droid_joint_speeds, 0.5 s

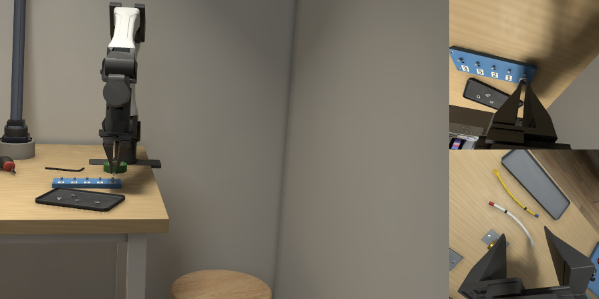R joints -25 -31 142 43 69 102, 321 -311 112, 54 14 -83, 73 -57 38, 75. L joints 7 -4 126 44 89 8, 312 263 41, 23 -4 -97, -2 100 -4, 9. Camera 1805 221 404, -96 20 -20, 19 98 6

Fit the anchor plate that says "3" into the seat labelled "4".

[0.00, 0.00, 0.00, 0.00, 0.00, 0.00, 0.00, 0.04, 0.02, 0.02, -0.03, 0.03, 0.03, 0.89]
